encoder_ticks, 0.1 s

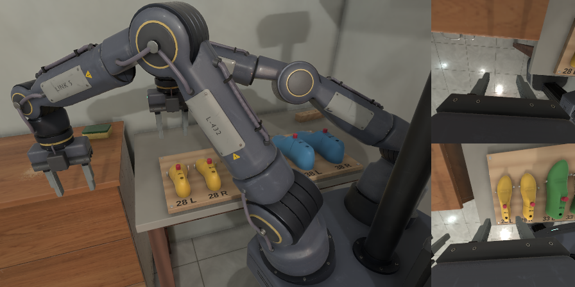R joints -57 78 6 12 -17 104 67, 410 298 196, 2 4 -100, -18 -98 -4, 55. L joints 17 21 -34 77 -2 71 -58, 376 561 130, 0 0 -100, -18 -98 0, 60. Torso joints 403. Base. Camera -195 458 499, 79 -38 -49, -45 -89 -3
1398,2941,2117,2189,1858,3226,2813,55,2241,2286,1660,2922,2026,2852,1393,60,403,0,0,2048

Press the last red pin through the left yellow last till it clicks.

1399,2931,2117,2211,1858,3216,2816,55,2241,2286,1660,2922,2026,2852,1393,60,403,0,0,2048
